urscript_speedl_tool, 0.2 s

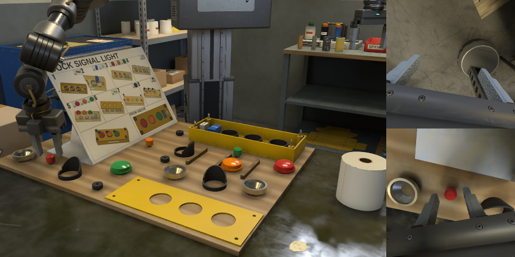R -395 408 930, 2 99 16, 100 0 -10, 46. L 611 175 1316, 0 100 0, -98 0 -20, 110. Base. Camera 458, 0 34 94, 100 0 0

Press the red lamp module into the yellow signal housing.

speedl(in_tool([-0.007, 0.000, 0.037, 0.00, 0.00, 0.00]), a=5) # right
rq_move(149) # right
speedl(in_tool([0.000, 0.000, 0.000, 0.00, 0.00, 0.00]), a=5) # left
rq_move(0) # left
set_base([0.000, 0.000, 0.00])
